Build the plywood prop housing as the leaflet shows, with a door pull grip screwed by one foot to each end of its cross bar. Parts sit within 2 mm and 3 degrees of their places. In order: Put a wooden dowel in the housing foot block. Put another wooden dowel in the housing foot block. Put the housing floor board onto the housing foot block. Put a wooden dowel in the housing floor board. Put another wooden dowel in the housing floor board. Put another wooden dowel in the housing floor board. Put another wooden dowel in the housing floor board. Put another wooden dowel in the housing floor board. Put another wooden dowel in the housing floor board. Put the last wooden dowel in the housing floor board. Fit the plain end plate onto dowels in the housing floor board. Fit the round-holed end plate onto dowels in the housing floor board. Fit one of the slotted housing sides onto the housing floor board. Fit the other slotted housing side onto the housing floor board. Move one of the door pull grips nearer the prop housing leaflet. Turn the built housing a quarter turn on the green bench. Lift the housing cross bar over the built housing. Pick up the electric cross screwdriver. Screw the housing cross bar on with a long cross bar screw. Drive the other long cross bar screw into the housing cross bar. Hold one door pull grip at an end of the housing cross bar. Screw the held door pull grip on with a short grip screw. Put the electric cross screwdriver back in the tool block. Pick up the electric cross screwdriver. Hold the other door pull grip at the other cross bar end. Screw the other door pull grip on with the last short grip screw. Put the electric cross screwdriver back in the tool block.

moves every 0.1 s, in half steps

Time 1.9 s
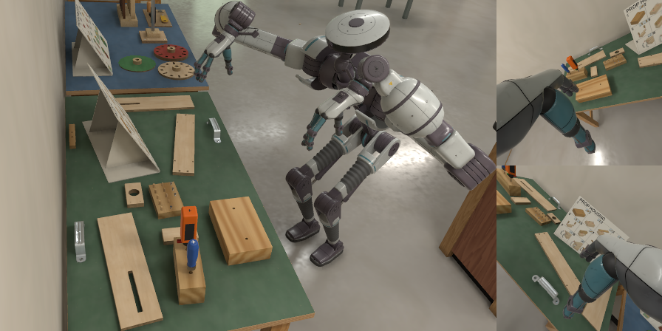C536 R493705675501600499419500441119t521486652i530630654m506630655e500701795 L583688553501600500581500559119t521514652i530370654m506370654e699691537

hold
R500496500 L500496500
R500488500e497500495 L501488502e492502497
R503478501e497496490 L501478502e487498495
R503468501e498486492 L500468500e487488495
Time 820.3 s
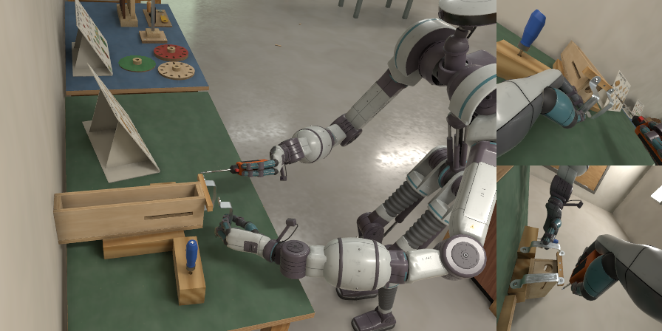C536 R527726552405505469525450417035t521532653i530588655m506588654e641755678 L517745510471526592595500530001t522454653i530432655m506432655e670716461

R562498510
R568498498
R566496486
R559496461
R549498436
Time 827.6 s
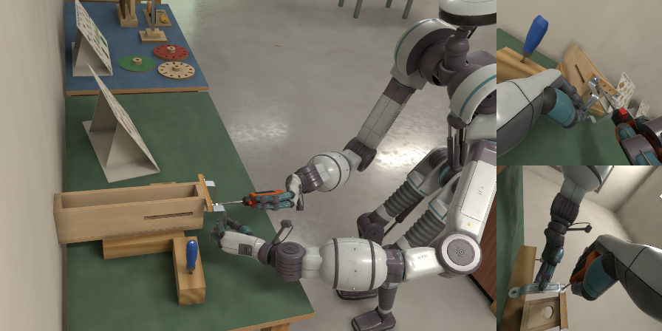C536 R536727513404506472522450416035t521532653i530588655m506588654e649760640 L513746506469529591595501532001t522454653i530432655m506432654e666714461

hold
hold
hold
hold
hold
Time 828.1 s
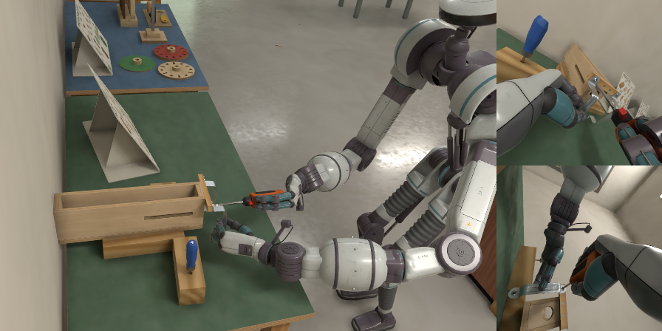C536 R536726513404506472522450416035t521532653i530587654m506588654e649760640 L513746506469529591595501532001t522454653i530432655m506432654e666714461

hold
R492500502
R499498503
R501498502
Lt503476491
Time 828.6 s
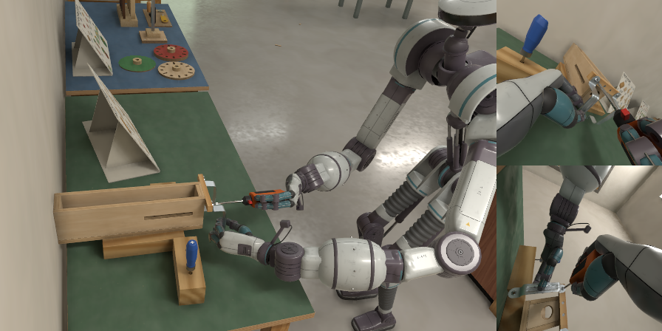C536 R536726514404506472522450416035t521532653i530587654m506588654e649760640 L513746506469529591595501532001t522454653i530432655m506432654e666714461

hold
hold
hold
R501500497 L499500498
R502502495
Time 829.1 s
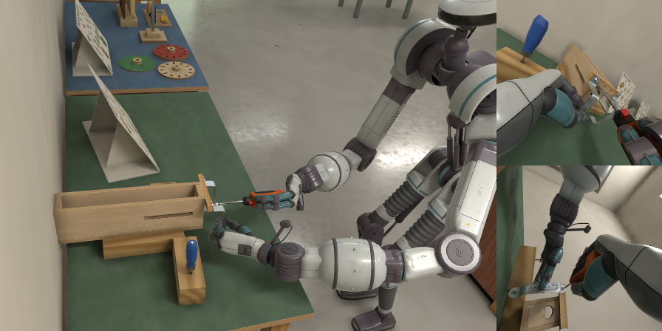C536 R536727513404506472522450416035t521532653i530587655m506588654e649760640 L513746506469529591595501532001t522454653i530432655m506432654e666714461

hold
hold
hold
R499498498 L502500499
hold
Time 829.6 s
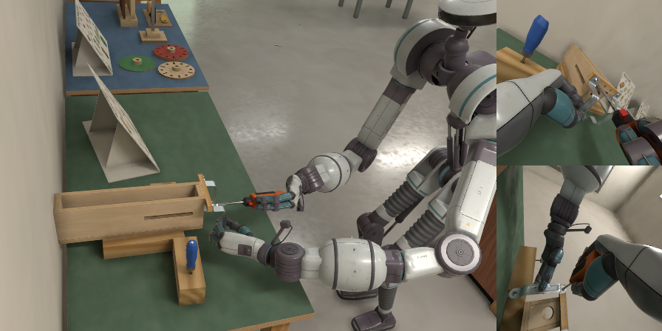C536 R536727513404506472522450416035t521532653i530588654m506588654e650760639 L513746506469529591595501532001t522454653i530432655m506432654e666714461

hold
R499500498
hold
hold
R498498501 Lm501508497
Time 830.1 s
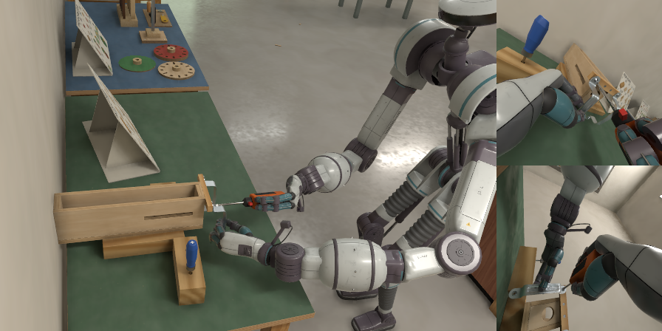C536 R536727513404506472522450416035t521532653i530588654m506588654e650760639 L513746506469529591595501532001t522454653i530432655m506432654e666714461

R499496503 L500498500
hold
R498498501
R493500499
R487500500
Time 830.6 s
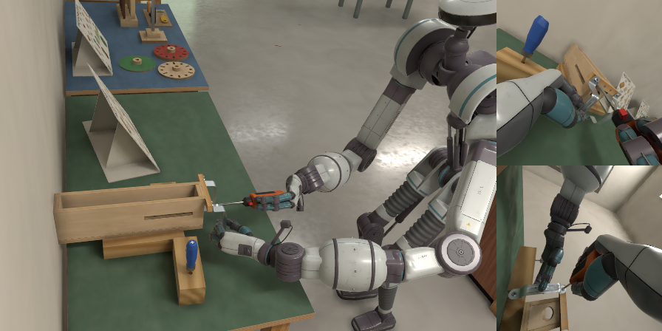C536 R536727513404506472522450416035t521532653i530588654m506588654e650760639 L513746506469529591595501532001t522454653i530432655m507432655e666714461

R487500500
hold
R487502500
hold
R487500500
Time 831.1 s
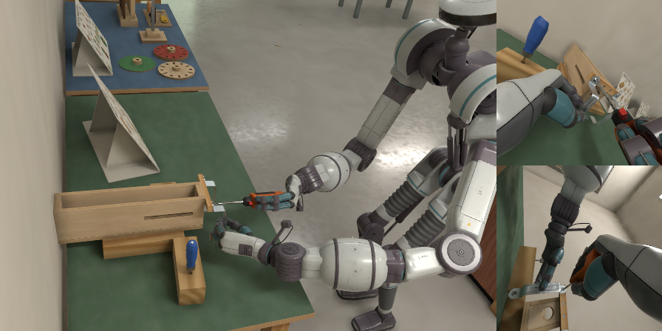C536 R536727513404505472522450416035t521532653i530587654m506588654e649760639 L513746506469529590595501532001t522454653i530432655m507432655e666714461

hold
R486500498
hold
hold
hold
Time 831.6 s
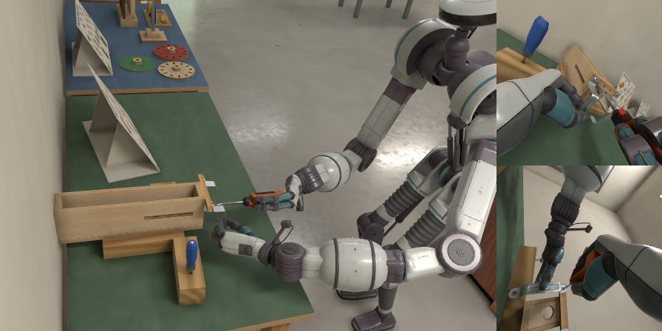C536 R536727513404506472522450416035t521532653i530587654m506588654e649760639 L513746506469529590595501532001t522454653i530432655m507432655e666714461

hold
hold
hold
hold
R494500501
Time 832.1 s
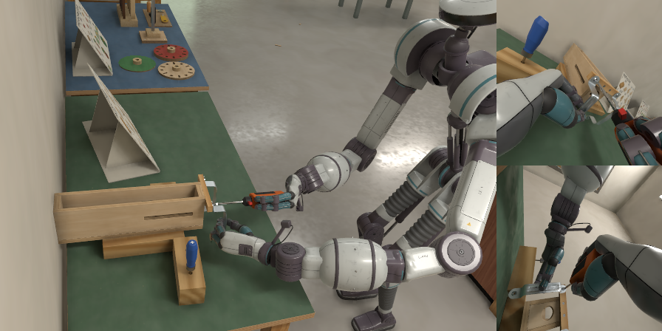C536 R536727513404505472522450416035t521532653i530587654m506588654e649760639 L513746506469529591595501532001t522454653i530432655m507432655e666714461

R500498500
R501498497
hold
hold
hold
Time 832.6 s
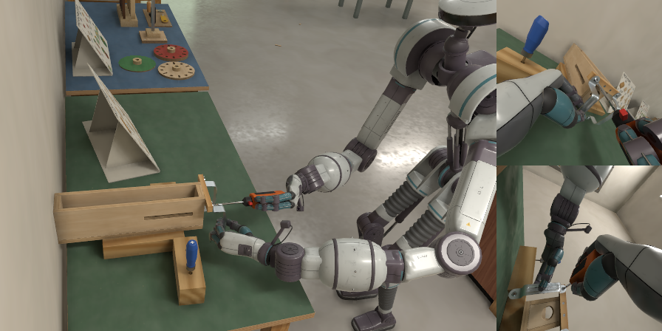C536 R536727513404506472522450416035t521532653i530587654m506588654e650760639 L513746506469529591595501532001t522454653i530432655m507432655e666714461

hold
hold
R493500499
R488500499
hold
hold
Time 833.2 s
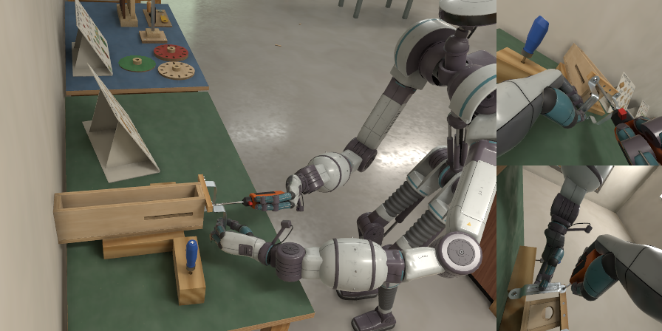C536 R536727513404506472522450416035t521532653i530587654m506588654e650760639 L513746506469529590595501532001t522454653i530432655m507432655e666714461

hold
hold
hold
hold
hold
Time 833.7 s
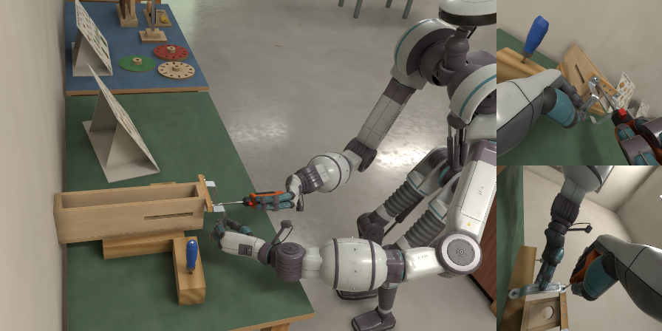C536 R536727513404506472522450416035t521532653i530587654m506588654e650760639 L513746506469529591595501532001t522454653i530432655m507432655e666714461

hold
hold
R488500499
hold
hold
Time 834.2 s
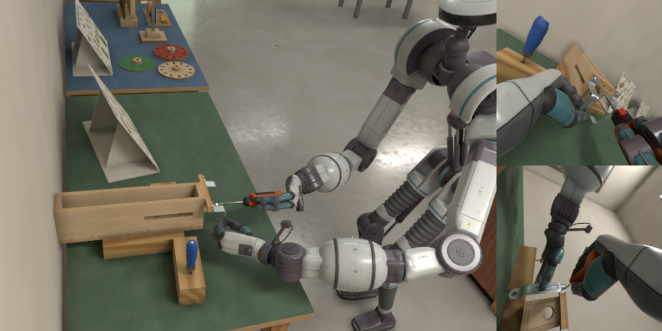C536 R536727513404506472522450416035t521532653i530587654m506588654e649760639 L513746506469529591595501532001t522454653i530432655m507432655e666714461

hold
hold
hold
hold
hold
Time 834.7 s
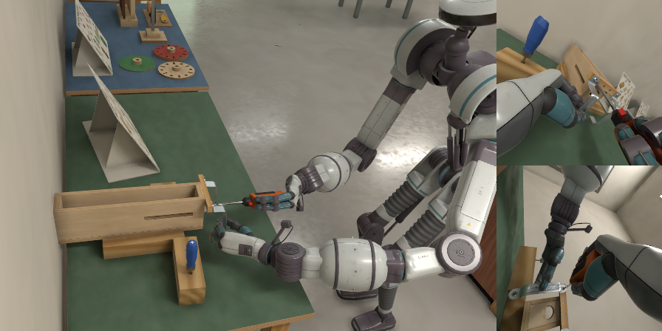C536 R536727513404506472522450416035t521532653i530587654m506588654e649760639 L513746506469529591595501532001t522454653i530432655m507432655e666714461

hold
R496498500
R500498500
hold
hold
